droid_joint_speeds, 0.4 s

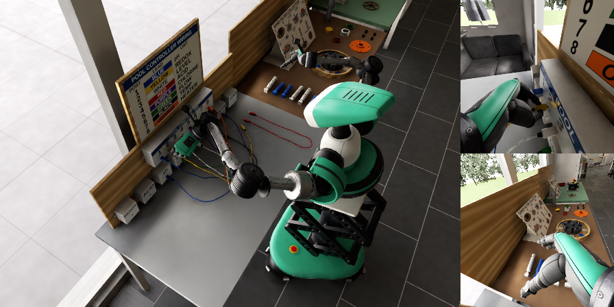R joints 149 86 -111 133 -128 103 -42, 492 -399 265, 71 1 -71, 0 -100 0, 96, tips 15 -12 123, 21 106 124, 4 106 125, -13 107 122, -28 104 102. L joints 138 44 -122 90 -116 89 -33, 663 342 211, 58 5 -81, 7 -100 -1, 0, tips 13 -37 124, 16 -59 126, 7 -45 63, -10 -42 56, -22 -41 51. Torso joints 160. Base. Camera -13 975 1353, 32 -52 -79, -85 -52 0

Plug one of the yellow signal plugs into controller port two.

[0.00, 0.00, 0.00, 0.00, 0.00, 0.00, 0.00, 0.00, 0.000, 0.000, 0.000, 0.000, 0.000, 0.000, 0.000, 0.000, 0.000, 0.000, 0.000, 0.000, 0.000, 0.000, 0.000, -0.02, -0.05, 0.00, -0.06, 0.01, 0.03, 0.02, 1.00, 0.000, 0.000, 0.000, 0.000, 0.000, 0.000, 0.000, 0.000, 0.000, 0.000, 0.000, 0.000, 0.000, 0.000, 0.000, 0.000, 0.000, 0.000, 0.000]
